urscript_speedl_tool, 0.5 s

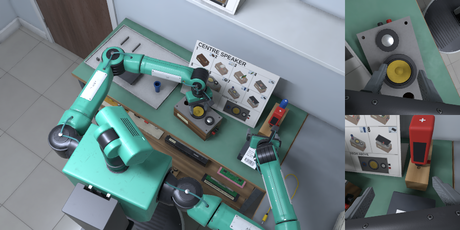R 404 1335 623, 17 65 74, 97 0 -22, 110. L 131 1369 765, 5 99 -15, -95 0 -31, 58. Base. Camera 1506, 1 88 47, 100 -1 0

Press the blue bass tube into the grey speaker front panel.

speedl(in_tool([0.000, -0.001, 0.000, 0.00, 0.00, 0.00]), a=5) # right
rq_move(0) # right
speedl(in_tool([-0.105, 0.072, -0.029, 0.16, 0.31, -0.62]), a=5) # left
rq_move(120) # left
set_base([0.000, 0.000, 0.000])
